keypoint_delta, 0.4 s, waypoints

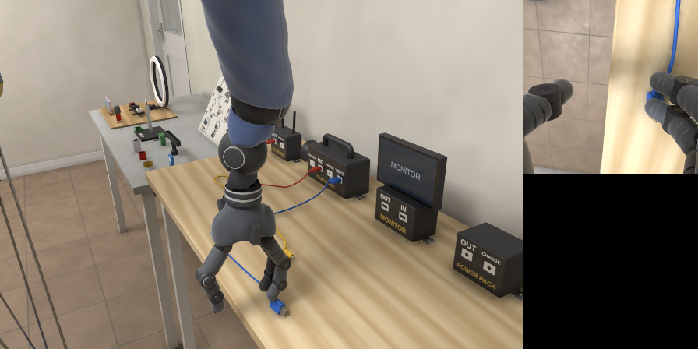R -59 512 662, -6 100 -4, 88 7 46, 76, tips 0 -50 177, 15 49 178, -15 48 178. Base. Camera 558, -2 40 92, 100 5 0

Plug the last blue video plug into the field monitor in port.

R508490504496500497503501501t500500500i500500499m500500499 B500500500
